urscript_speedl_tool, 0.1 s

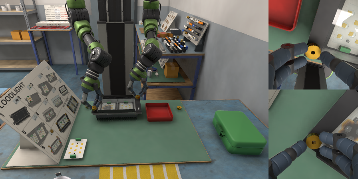R -196 490 695, 0 100 0, 67 0 75, 18, tips 0 -18 145, 12 17 146, -12 16 146. L 24 490 806, 0 100 0, -97 0 -25, 17, tips 0 18 145, 12 -16 146, -12 -17 146. Base. Camera 1347, 1 50 87, 100 -1 0

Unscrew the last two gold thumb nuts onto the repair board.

speedl(in_tool([0.005, 0.002, -0.006, -0.01, -0.02, 2.04]), a=5) # right
rq_move(209) # right
set_thumb([0.000, 0.000, 0.000]) # right
set_index([0.000, 0.014, -0.001]) # right
set_middle([0.000, 0.010, -0.001]) # right
speedl(in_tool([-0.006, 0.001, -0.003, 0.01, 0.00, 2.07]), a=5) # left
rq_move(208) # left
set_thumb([0.000, 0.015, 0.000]) # left
set_index([0.000, -0.011, -0.001]) # left
set_middle([0.000, -0.011, -0.001]) # left
set_base([0.000, 0.000, 0.00])
